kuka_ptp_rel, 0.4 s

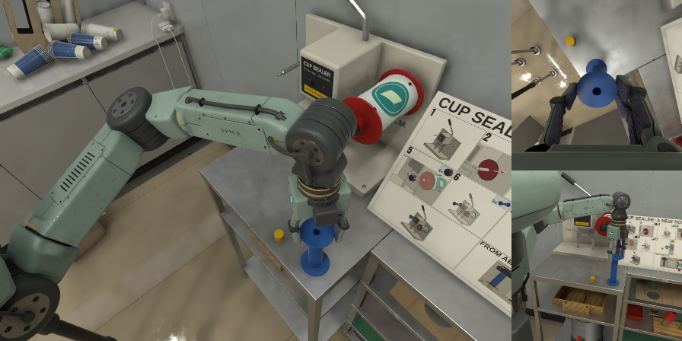R joints -27 104 78 93 -105 -101 49, 707 -193 942, 0 0 -100, 88 -47 0, 62. Torso joints 597. Base. Camera 509 -387 1446, 30 59 -75, 81 -58 -13

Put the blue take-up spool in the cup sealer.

PTP_REL {A1 0.20, A2 1.27, A3 -1.57, A4 -1.19, A5 -0.93, A6 -1.62, A7 0.33}
GRIP(49.9)
